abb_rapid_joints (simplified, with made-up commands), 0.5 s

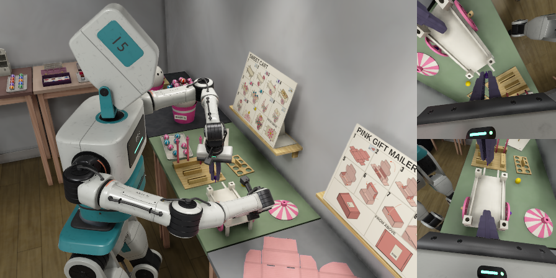R joints 85 16 -104 63 -45 65 -86, 488 34 79, -29 58 -76, 89 46 1, 0. L joints 94 33 -96 113 89 -101 -11, 393 171 137, 1 28 -96, -100 3 0, 10. Torso joints 368. Base. Camera 481 -1050 1054, -8 85 -52, 99 10 1
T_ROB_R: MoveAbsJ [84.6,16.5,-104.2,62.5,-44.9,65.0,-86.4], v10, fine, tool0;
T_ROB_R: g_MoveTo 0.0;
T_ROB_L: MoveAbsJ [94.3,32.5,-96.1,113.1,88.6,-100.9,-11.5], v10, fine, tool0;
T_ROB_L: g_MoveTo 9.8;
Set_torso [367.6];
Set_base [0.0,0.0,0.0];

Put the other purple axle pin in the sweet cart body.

T_ROB_R: MoveAbsJ [84.4,16.2,-104.5,62.4,-45.2,64.9,-86.3], v10, fine, tool0;
T_ROB_R: g_MoveTo 0.5;
T_ROB_L: MoveAbsJ [94.6,24.0,-95.9,112.5,85.6,-99.2,-25.0], v150, fine, tool0;
T_ROB_L: g_MoveTo 0.0;
Set_torso [366.3];
Set_base [-0.1,0.0,0.0];
